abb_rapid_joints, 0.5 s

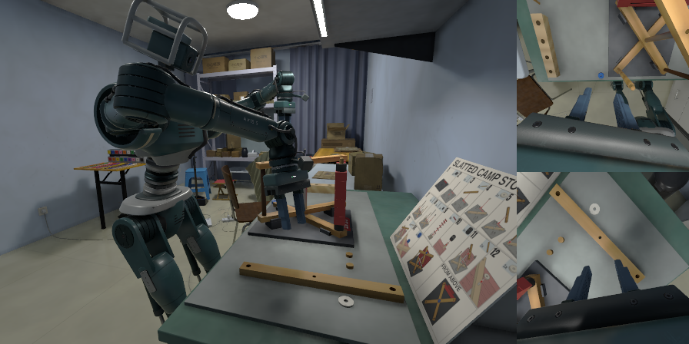R joints 97 40 -110 100 79 -76 -86, 506 -208 141, 19 -14 -97, -52 -85 2, 43. L joints 123 63 -102 114 -69 101 38, 381 279 336, 0 0 -100, -24 -97 0, 41. Torso joints 425. Base. Camera 607 -764 375, -31 93 -19, 95 31 -3
T_ROB_R: MoveAbsJ [97.1,40.3,-109.7,100.1,78.7,-75.6,-86.4], vmax, fine, tool0;
T_ROB_R: g_MoveTo 42.6;
T_ROB_L: MoveAbsJ [123.2,63.2,-101.6,114.4,-69.0,100.6,37.6], vmax, fine, tool0;
T_ROB_L: g_MoveTo 40.7;
Set_torso [425.0];
Set_base [0.0,0.0,0.0];

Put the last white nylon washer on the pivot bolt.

T_ROB_R: MoveAbsJ [88.2,30.0,-111.7,68.5,77.3,-70.6,-82.4], vmax, fine, tool0;
T_ROB_L: MoveAbsJ [123.3,63.2,-101.6,114.3,-69.0,100.7,37.6], vmax, fine, tool0;
